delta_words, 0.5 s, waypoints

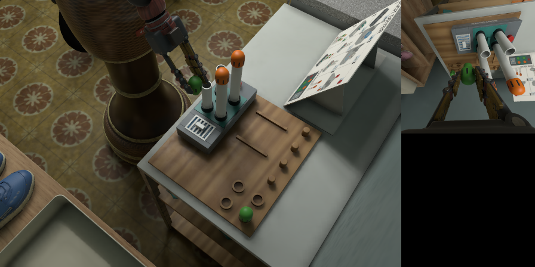R -45 799 588, 42 83 -38, 67 0 75, 37. Camera 1067, -3 88 47, 100 3 0

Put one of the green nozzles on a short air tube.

R right 32 down 23 away 47 tipaway 1 close 9
